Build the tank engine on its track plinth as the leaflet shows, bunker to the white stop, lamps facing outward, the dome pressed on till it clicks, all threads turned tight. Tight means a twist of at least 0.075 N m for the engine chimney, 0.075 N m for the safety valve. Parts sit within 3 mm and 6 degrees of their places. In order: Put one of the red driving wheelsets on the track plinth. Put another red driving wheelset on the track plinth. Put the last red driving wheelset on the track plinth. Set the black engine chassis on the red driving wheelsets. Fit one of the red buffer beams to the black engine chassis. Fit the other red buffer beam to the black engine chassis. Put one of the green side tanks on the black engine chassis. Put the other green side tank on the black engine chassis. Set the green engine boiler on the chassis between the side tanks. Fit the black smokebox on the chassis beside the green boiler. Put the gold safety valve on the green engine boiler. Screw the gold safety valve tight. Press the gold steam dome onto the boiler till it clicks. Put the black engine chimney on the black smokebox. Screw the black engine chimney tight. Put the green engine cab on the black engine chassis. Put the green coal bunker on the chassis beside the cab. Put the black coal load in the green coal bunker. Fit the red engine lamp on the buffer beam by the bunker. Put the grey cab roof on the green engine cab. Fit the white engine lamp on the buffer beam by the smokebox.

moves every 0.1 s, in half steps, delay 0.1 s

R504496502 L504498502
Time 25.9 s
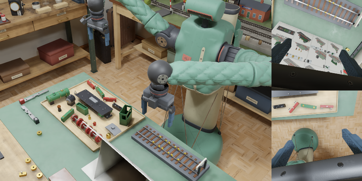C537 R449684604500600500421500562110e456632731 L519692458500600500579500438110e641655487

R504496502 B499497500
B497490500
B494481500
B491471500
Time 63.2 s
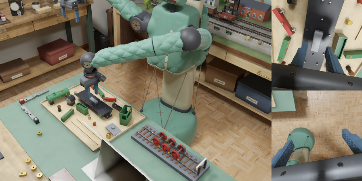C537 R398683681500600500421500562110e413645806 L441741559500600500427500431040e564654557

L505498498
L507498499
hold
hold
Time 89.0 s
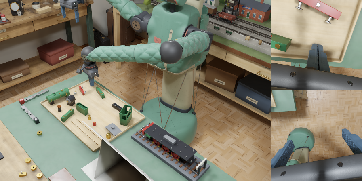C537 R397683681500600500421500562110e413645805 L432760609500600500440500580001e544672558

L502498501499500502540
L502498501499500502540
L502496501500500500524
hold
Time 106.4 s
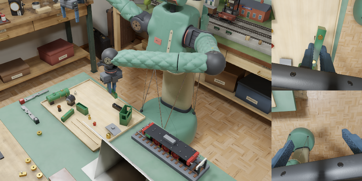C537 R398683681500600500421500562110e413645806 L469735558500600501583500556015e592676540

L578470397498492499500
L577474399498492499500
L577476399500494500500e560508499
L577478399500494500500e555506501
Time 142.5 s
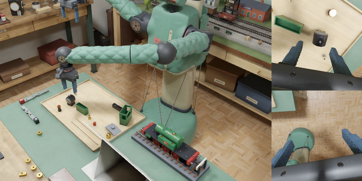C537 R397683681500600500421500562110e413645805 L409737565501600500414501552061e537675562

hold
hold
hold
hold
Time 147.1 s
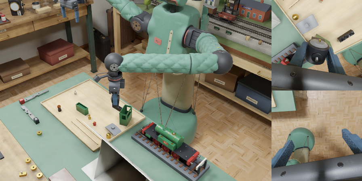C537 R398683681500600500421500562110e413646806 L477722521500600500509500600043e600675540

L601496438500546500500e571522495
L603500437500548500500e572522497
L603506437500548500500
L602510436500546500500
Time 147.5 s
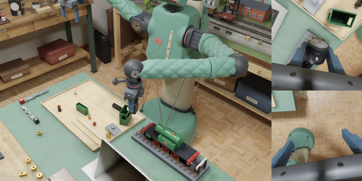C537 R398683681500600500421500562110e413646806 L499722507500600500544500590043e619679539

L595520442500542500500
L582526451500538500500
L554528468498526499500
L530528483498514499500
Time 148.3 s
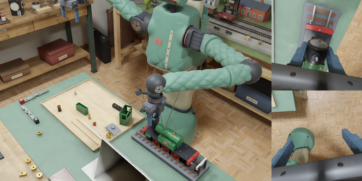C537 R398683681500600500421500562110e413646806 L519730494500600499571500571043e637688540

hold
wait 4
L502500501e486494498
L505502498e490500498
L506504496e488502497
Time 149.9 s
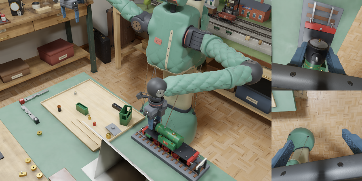C537 R398683681500600500421500562110e413646806 L521735493500600499571501571043e638689540

L502510501
L502508501
L502496501
hold
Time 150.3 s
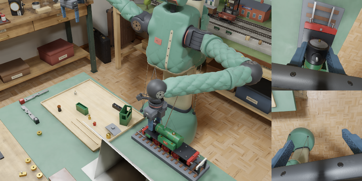C537 R398683681500600500421500562110e413646806 L521736493500600499571500571043e638690540

hold
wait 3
L502498501500500500512
hold
hold
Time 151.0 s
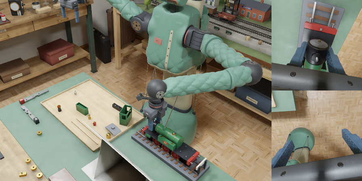C537 R398683681500600500421500562110e413646806 L521736493500600500571500571043e638690540

hold
hold
L501482503
L501464503
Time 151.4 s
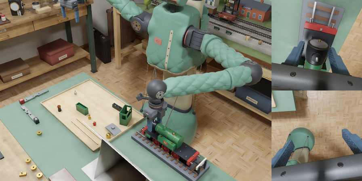C537 R398683681500600500421500562110e413646806 L521736493500600500571500571055e638690540

L493442506500494500500
L482428511500486500500
L459432523500470500500
L436452534500452500500e430466494
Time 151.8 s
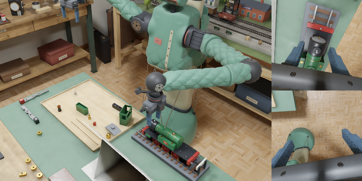C537 R398683681500600500421500562110e413646806 L519728493500600500568500573055e636686540

L422472541500444500500
L417486541500440500478
L419502542500440500500
L419510542500440500500
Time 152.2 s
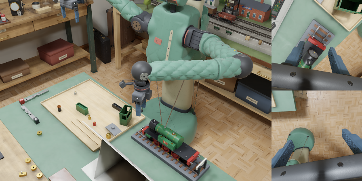C537 R397683681500600500421500562110e413646806 L502719502500600500533500595055e622680539

L419514542500440500500e419494498
L416518543499440502500e416492501
L416522543499440502500e417492504
L420526540499440502500e417500504
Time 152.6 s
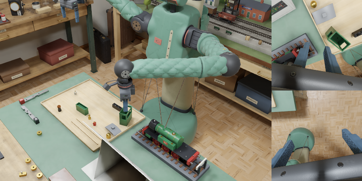C537 R398683681500600500421500562110e413646806 L484722511501600500488500599033e607677539

L423528539500440500500
L419532542500440500500
L419534542499440502500
L423536539499442502500
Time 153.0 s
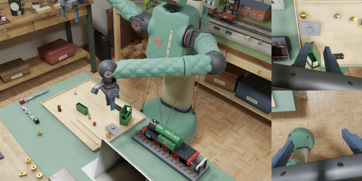C537 R398683681500600500421500562110e413646806 L468728519501600500450500587033e591676541

L422540541499440502500
L424542540499442502500e408512518
L431544536500448500500
L439542532499456502500
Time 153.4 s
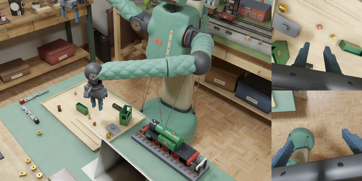C537 R397683681500600500421500562110e413646806 L448739529501600500415500552033e574678544

L457540522499466502500
L475532515499480502500
L492516507500490500500
hold
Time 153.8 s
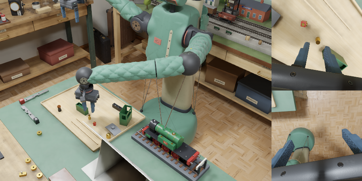C537 R397683681500600500421500562110e413645806 L438747534500600500405500530033e564681546

hold
L503496499
L503498499
L503510499
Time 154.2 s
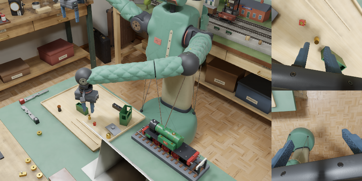C537 R398683681500600500421500562110e413645806 L437748534501600500404501527033e563681546

L503524497
L503538499
L503546499
L504540502
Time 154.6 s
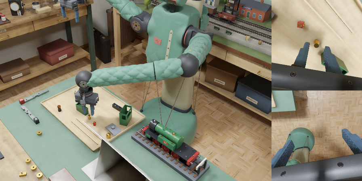C537 R398683681500600500421500562110e413645806 L437753534500600500404500527033e563684546

L504526502499500502467
L502512501
hold
L502498501
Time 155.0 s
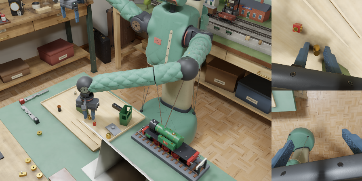C537 R397683681500600500421500562110e413646806 L437760534500600500404500527033e563687545

hold
hold
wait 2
L504478500
L511456496500498500500
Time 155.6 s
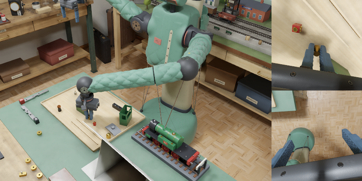C537 R398683681500600500421500562110e413645806 L437761534500600500404500527014e563687545

L531436485500486500500
L555430472500476500500e535468496
L576428458500466500500
L587438450502458501500
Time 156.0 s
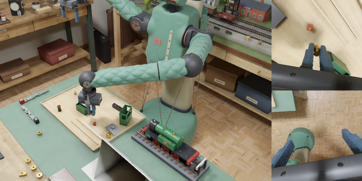C537 R397683681500600500421500562110e413646806 L442751532500600500402500521014e570681544

L593444446502454501500
L598448444500454500500
L597456446501454498500
L599458442501452498500e567482498
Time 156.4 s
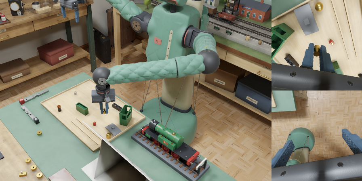C537 R398683681500600500421500562110e413646806 L462737519499600500401499486014e588675542

L598464444501454498500
L600462445500452500500
L601466443500452500500
L602468441500452500500
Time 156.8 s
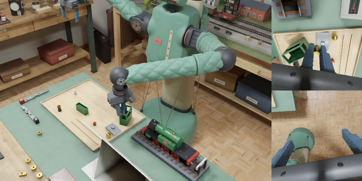C537 R398683681500600500421500562110e413646806 L483729507500600500413500452014e606671541

L601472443500452500500e557494504
L600474445501452498500
L604474442499450497500
L601478443498452499500
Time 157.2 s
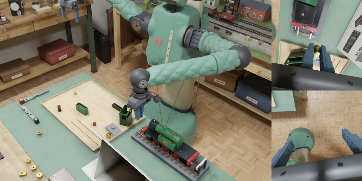C537 R398683681500600500421500562110e413646806 L505723494500600501436500423014e623669542

L602480441500452500500
L604484442500452500500e546508506
L597492447500454500500e539504507
L583496454500460500500
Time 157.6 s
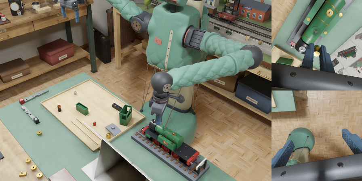C537 R398683681500600500421500562110e413646806 L527720481500600500468500405014e637670544

L559504467500472500500
L535512481501484498500
L519508491499492497500
hold
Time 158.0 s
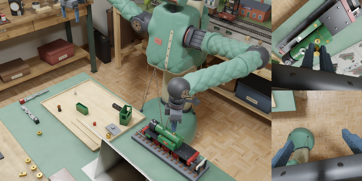C537 R398683681500600500421500562110e413646806 L540721473500600501490501400014e644672546

hold
hold
hold
hold
L501500503
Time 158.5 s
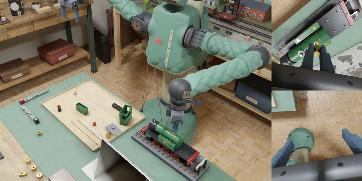C537 R398683681500600500421500562110e413646806 L541721472500600500491500400014e644672546

L501504503
L501508503
L500510504
L500510504499498502500
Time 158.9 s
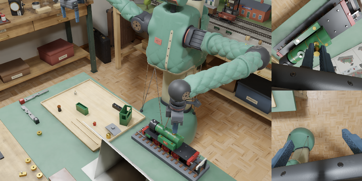C537 R398683681500600500421500562110e413646806 L541723473500600500491500400014e644673546

L501508503
L501508503
L501508503
L502508501
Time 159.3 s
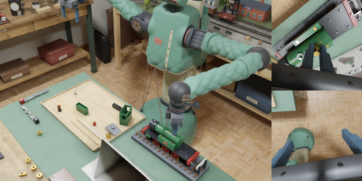C537 R398683681500600500421500562110e413646806 L541726473500600500492500400014e645674545

L501496503
hold
L502496501
hold
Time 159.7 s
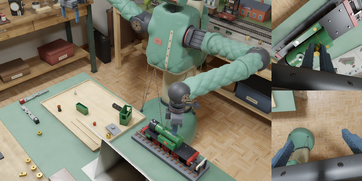C537 R398683681500600500421500562110e413646806 L540726473500600500492500400014e645674545

hold
hold
L502498501
L502498501500506500500
L502498501500536500500
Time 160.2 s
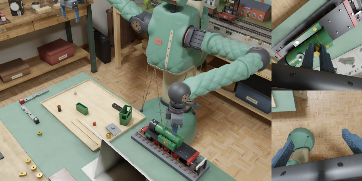C537 R398683681500600500421500562110e413646806 L541726473500600500492500400014e645674545

L500498500500568500500
L500498500500592500500
L501500503500602500500e487508494
L501500503499608502500
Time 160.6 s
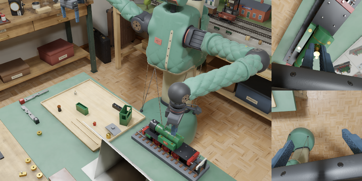C537 R398683681500600500421500562110e413646806 L541726473500600500450500413014e645676545

L499500502500608500500
L500500500500608500500
L500500500500610500500e487510494
L502500501499608502500
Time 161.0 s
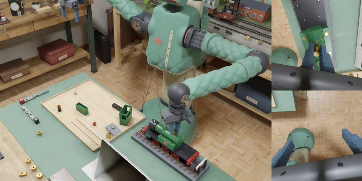C537 R398683681500600500421500562110e413646806 L540726473500600501403500477014e645678544

L499500502499608502500
L499500502499610502500
L499500502500606500500e485510493
L501500503500606500500
